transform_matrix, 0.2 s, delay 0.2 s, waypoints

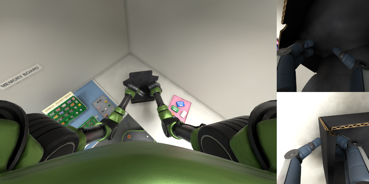R 515 -157 24, 3 16 -99, -16 97 15, 5, tips 0 -11 144, 12 12 145, -12 11 145. L 528 -25 63, 5 -49 -87, 68 65 -32, 41, tips 0 31 145, 12 -28 147, -12 -28 146. Base. Head 0 63. Camera 96 0 938, 45 0 -89, 0 -100 0
right matrix: -0.986 -0.164 0.026 0.515 -0.158 0.974 0.161 -0.157 -0.051 0.155 -0.987 0.024; gripper: 0.005; thumb: 0.000 -0.011 0.144; index: 0.012 0.012 0.145; middle: -0.012 0.011 0.145
left matrix: -0.728 0.684 0.055 0.528 0.578 0.654 -0.488 -0.025 -0.369 -0.323 -0.871 0.063; gripper: 0.041; thumb: 0.000 0.031 0.145; index: 0.012 -0.028 0.147; middle: -0.012 -0.028 0.146
base: 0.000 0.000 0.000
head: -0.001 1.099

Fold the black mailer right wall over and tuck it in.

right matrix: -0.986 -0.164 0.027 0.515 -0.158 0.974 0.161 -0.158 -0.052 0.154 -0.987 0.025; gripper: 0.001; thumb: 0.000 -0.001 0.140; index: 0.012 0.005 0.143; middle: -0.012 0.001 0.141
left matrix: -0.943 0.265 0.202 0.561 0.040 0.692 -0.721 -0.078 -0.331 -0.671 -0.663 0.079; gripper: 0.033; thumb: 0.000 0.025 0.145; index: 0.012 -0.023 0.146; middle: -0.012 -0.024 0.146
base: 0.000 0.000 -0.001
head: 0.002 1.099
